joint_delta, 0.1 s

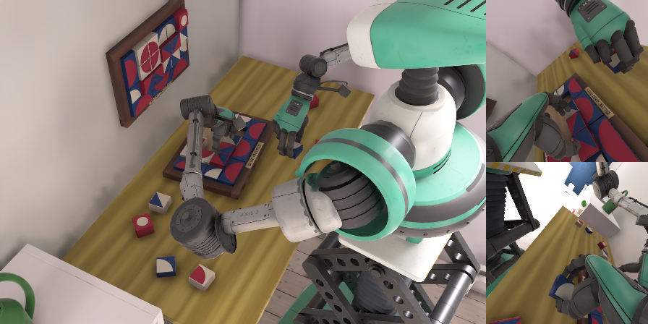R joints 69 64 -82 125 95 -54 -41, 335 -95 73, -1 0 -100, -7 100 0, 39, tips 15 18 124, 24 72 126, 6 72 126, -10 40 59, -21 39 54. L joints 60 32 -62 93 76 -64 -28, 493 7 75, 1 0 -100, -22 97 0, 57, tips 15 -11 124, 24 -82 126, 6 -83 126, -10 -40 66, -21 -40 59. Torso joints 264. Base. Camera -163 788 1045, 42 -56 -72, -79 -61 1

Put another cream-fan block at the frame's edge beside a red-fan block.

R512468507469424530650485t501514498i499493499m500493498r500501498l500500499 L462612524599546497472501t500500500i500500500m500500500r500500500l500501501 B500500500
